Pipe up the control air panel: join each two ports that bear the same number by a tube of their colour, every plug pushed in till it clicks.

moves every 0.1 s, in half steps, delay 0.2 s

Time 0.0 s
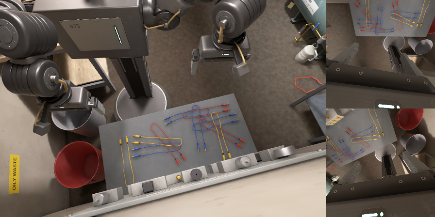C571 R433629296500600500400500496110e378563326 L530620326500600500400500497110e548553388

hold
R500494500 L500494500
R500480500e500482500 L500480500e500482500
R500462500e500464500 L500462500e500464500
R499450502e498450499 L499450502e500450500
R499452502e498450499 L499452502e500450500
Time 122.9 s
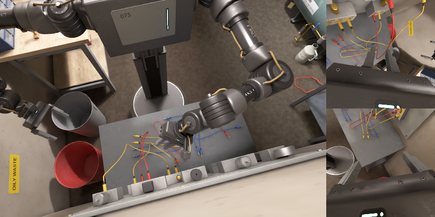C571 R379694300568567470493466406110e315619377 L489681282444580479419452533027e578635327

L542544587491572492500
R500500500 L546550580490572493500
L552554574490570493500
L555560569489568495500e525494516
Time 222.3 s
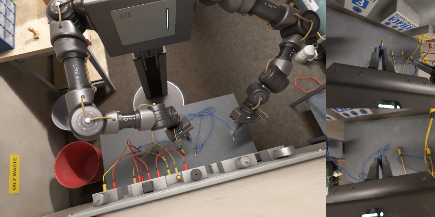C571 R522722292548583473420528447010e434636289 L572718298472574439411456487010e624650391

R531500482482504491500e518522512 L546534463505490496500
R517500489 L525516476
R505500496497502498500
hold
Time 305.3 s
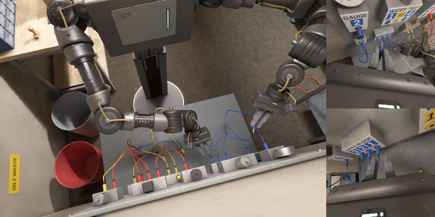C571 R537721279548568444412537470018e442660300 L575672296476578443404488525011e628623387

R391472558497462519500e411472471 L458532477497462508500
R388474551495462518500e404466471 L460528484496460507500
R382480542495460516500e393466478 L462526485493460507500
R377478528493460515500 L463522476493464507500
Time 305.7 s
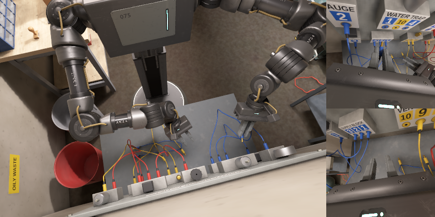C571 R520715289552572454417528451024e424657293 L566678290486579440401485503011e623624372

R374482518492460512500 L471520464494468506500
R375480509490460508500 L481514466496478502500
R377482506491458506500 L493508481497488501500
R377482501490458505500
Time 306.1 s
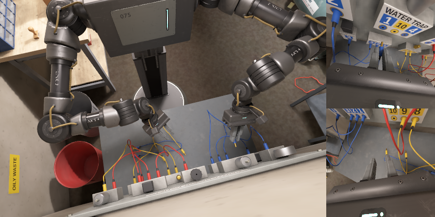C571 R498711295555575464430518431024e402651290 L560683286498575434404480480011e616627360

R378480497488460504500e335470555
R379480495487462501500e344466568
R377482494487464501500e356460576
R376484496487468501500
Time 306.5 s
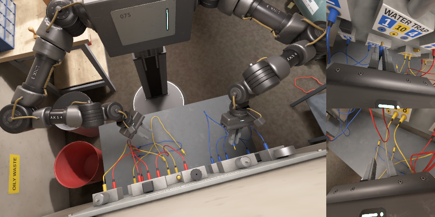C571 R471707296561575476454509412024e370647298 L559684283501575433405479476011e614628356

R376484496487472501500
R379484500486474500500
R379482503484478502500
R378482504483482501500
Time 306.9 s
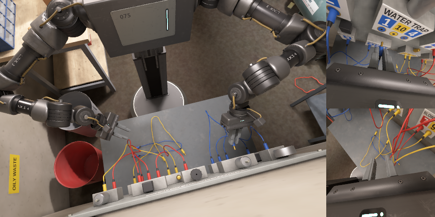C571 R450704295565574482471502404024e344640314 L559684283501575434405479476011e614628356

R375482505483484501500
R376484508483486501500
R378484509482490502500
R376484510480492501540
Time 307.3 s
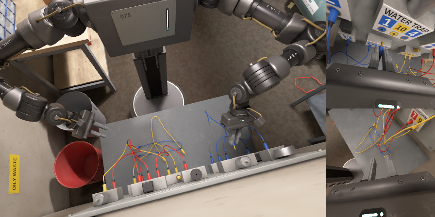C571 R427701296567573483484492402024e327631334 L559684283501575434405479476011e614628356

R376482510480494501540
R378484511480496501540
R381484511480496501540e481458595
R396486509483496501540
